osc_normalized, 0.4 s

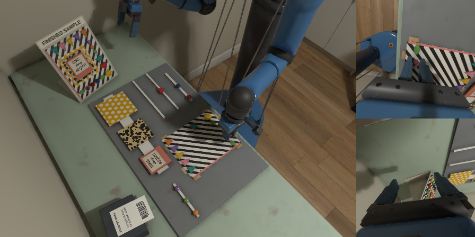R 397 -326 953, 37 0 -93, 0 100 0, 94. L 342 292 843, 0 0 -100, 100 1 0, 20. Base. Camera 768 560 1692, -32 -43 -84, -81 59 0

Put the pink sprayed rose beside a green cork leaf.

[0.000, 0.000, 0.000, 0.000, 0.000, 0.000, -1.00, -0.006, 0.005, -0.080, 0.000, 0.000, 0.000, 0.25, 0.000, 0.000, 0.000]
